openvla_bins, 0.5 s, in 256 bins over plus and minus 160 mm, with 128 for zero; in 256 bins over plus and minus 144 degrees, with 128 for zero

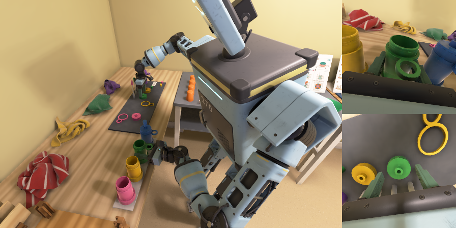R -216 -162 1284, 0 79 61, -18 60 -78, 74. L -149 175 826, -94 -6 35, 32 -58 75, 57. Base. Camera 718, 1 -79 -61

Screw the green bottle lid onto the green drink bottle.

128 143 140 128 128 128 171 128 128 128 128 128 128 110 128 128 128
